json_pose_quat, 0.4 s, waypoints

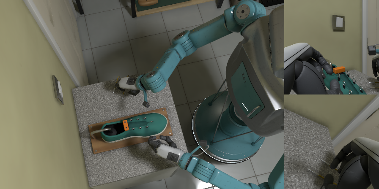R 587 -194 53, 9 -2 -100, 75 -65 8, 6, tips 18 32 107, 18 63 108, 7 43 74. L 539 52 146, 13 -79 -60, -87 19 -45, 7, tips 18 -31 107, 18 -62 108, 6 -43 74. Base. Camera 656 273 1400, -9 -30 -95, -94 33 -2
{"right": {"position": [0.587, -0.194, 0.053], "rotation": [0.028, 0.909, 0.414, 0.040], "gripper": 0.006, "thumb": [0.018, 0.032, 0.107], "index": [0.018, 0.063, 0.108], "middle": [0.007, 0.043, 0.074]}, "left": {"position": [0.539, 0.052, 0.146], "rotation": [0.177, 0.484, -0.751, 0.413], "gripper": 0.007, "thumb": [0.018, -0.031, 0.107], "index": [0.018, -0.062, 0.108], "middle": [0.006, -0.043, 0.074]}, "base": [0.000, 0.000, 0.000]}

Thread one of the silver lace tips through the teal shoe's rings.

{"right": {"position": [0.605, -0.202, 0.016], "rotation": [0.021, 0.874, 0.483, 0.044], "gripper": 0.007, "middle": [0.007, 0.044, 0.074]}, "left": {"position": [0.540, 0.052, 0.146], "index": [0.018, -0.063, 0.108]}}
